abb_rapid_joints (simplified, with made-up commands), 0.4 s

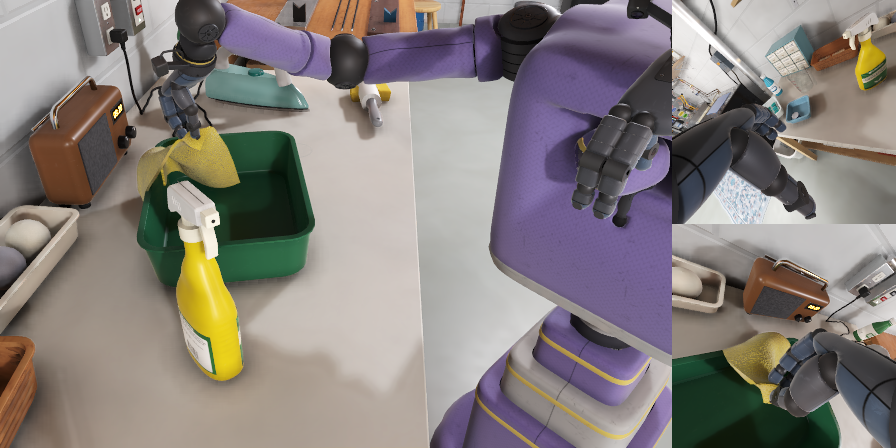R joints 72 56 -33 68 35 -113 75, 526 -598 176, -1 21 -98, 3 -98 -21, 2, tips 14 22 105, 26 40 106, 7 40 106. L joints 123 23 -79 108 -97 99 -96, 449 54 340, 0 0 -100, -100 0 0, 83, tips 17 11 104, 26 -92 107, 7 -92 107. Torso joints 336. Camera 931 185 591, -57 -58 -58, -72 69 1
T_ROB_R: MoveAbsJ [72.0,56.4,-33.4,68.3,34.7,-112.6,75.2], v10, fine, tool0;
T_ROB_R: g_MoveTo 2.0;
T_ROB_R: Set_thumb [13.7,22.2,105.3];
T_ROB_R: Set_index [26.3,39.7,106.2];
T_ROB_R: Set_middle [7.2,39.8,106.2];
T_ROB_L: MoveAbsJ [123.0,23.3,-79.2,108.4,-96.8,99.3,-96.4], v10, fine, tool0;
T_ROB_L: g_MoveTo 82.6;
T_ROB_L: Set_thumb [16.8,10.8,104.2];
T_ROB_L: Set_index [26.3,-91.8,106.6];
T_ROB_L: Set_middle [7.2,-91.8,106.6];
Set_torso [336.4];

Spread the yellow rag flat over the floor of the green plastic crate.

T_ROB_R: MoveAbsJ [61.9,55.3,-26.7,73.3,44.0,-112.9,81.2], v200, fine, tool0;
T_ROB_R: g_MoveTo 0.0;
T_ROB_R: Set_thumb [17.8,36.0,102.4];
T_ROB_R: Set_index [26.3,31.4,101.8];
T_ROB_R: Set_middle [7.2,35.4,103.8];
